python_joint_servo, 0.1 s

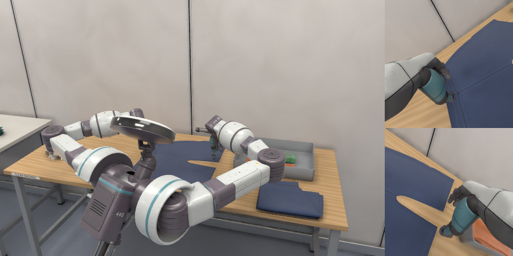R joints 131 19 -88 93 63 -69 56, 823 143 893, 1 1 -100, 92 39 1, 81, tips 21 8 153, 30 109 155, 6 109 155. L joints -36 91 80 120 61 -73 58, 665 517 894, 4 1 -100, -92 -39 -4, 44, tips 21 -26 153, 30 -90 155, 6 -90 155. Torso joints 254. Base. Camera -570 -907 1799, 69 61 -40, 66 -75 -2
right.servo_j([2.290, 0.339, -1.544, 1.628, 1.108, -1.213, 0.974])
right.gripper.move(0.081)
right.move_thumb(0.021, 0.008, 0.153)
right.move_index(0.030, 0.109, 0.155)
right.move_middle(0.006, 0.109, 0.155)
left.servo_j([-0.630, 1.590, 1.397, 2.100, 1.070, -1.272, 1.013])
left.gripper.move(0.044)
left.move_thumb(0.021, -0.026, 0.153)
left.move_index(0.030, -0.090, 0.155)
left.move_middle(0.006, -0.090, 0.155)
torso.move(0.254)
base.move(0.000, 0.000, 0.000)

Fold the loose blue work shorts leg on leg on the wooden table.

right.servo_j([2.268, 0.318, -1.551, 1.610, 1.091, -1.193, 0.964])
right.gripper.move(0.084)
right.move_thumb(0.021, 0.005, 0.153)
right.move_index(0.030, 0.110, 0.155)
right.move_middle(0.006, 0.111, 0.155)
left.servo_j([-0.640, 1.568, 1.377, 2.097, 1.047, -1.251, 1.021])
